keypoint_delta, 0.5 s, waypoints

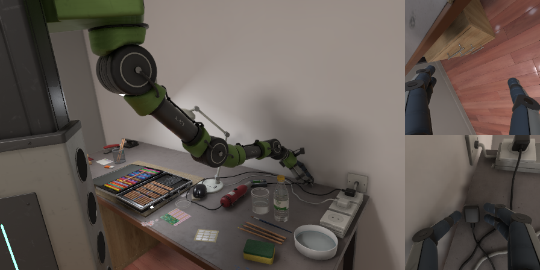R 423 541 1046, 64 74 -22, -39 6 -92, 40, tips 0 -29 145, 12 28 147, -12 28 147. L -812 561 1144, -11 88 47, 20 48 -86, 126, tips 0 75 145, 12 -74 147, -12 -74 147. Camera 1252, -3 28 96, 100 9 0

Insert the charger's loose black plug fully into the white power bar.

R501503499497500492504499510t500505500i500495500m500495500 L500500500500500500500500500
